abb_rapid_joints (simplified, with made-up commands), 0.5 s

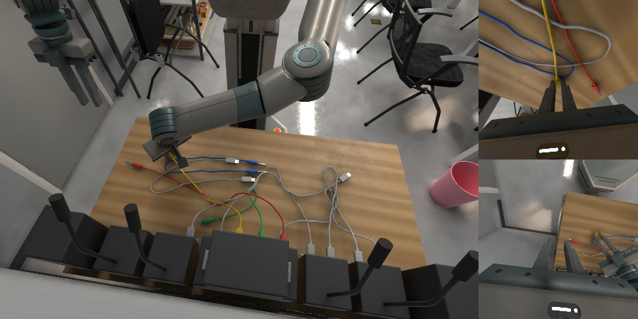R joints 103 74 -104 127 -96 80 -127, 497 -402 204, 17 0 -99, 0 100 0, 30. L joints 77 -5 -102 68 102 -64 -64, 533 -208 20, -26 -28 -92, 75 -67 -1, 14. Torso joints 762. Base. Camera 933 81 693, -52 -7 -85, -13 99 0
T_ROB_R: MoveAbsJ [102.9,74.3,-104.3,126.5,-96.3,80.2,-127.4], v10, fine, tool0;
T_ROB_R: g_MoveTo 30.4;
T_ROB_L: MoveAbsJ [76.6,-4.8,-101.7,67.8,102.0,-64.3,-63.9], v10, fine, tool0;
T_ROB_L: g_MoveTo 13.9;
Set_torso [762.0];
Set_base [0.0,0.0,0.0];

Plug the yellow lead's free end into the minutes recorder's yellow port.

T_ROB_R: MoveAbsJ [102.9,74.3,-104.3,126.6,-96.3,80.2,-127.3], v10, fine, tool0;
T_ROB_L: MoveAbsJ [80.1,-1.8,-99.7,73.7,102.3,-65.2,-58.5], v50, fine, tool0;
T_ROB_L: g_MoveTo 0.0;
Set_base [-0.2,0.0,0.0];
